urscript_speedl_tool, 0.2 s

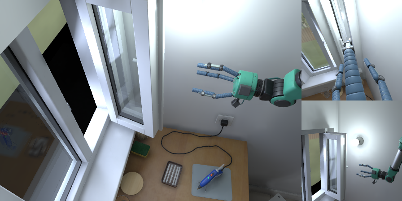R 156 633 613, -96 -1 30, 26 -50 82, 93. Camera 1965, -3 78 62, 100 3 0

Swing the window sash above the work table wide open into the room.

speedl(in_tool([0.003, -0.002, -0.010, 0.05, -0.01, -0.01]), a=5)
rq_move(36)
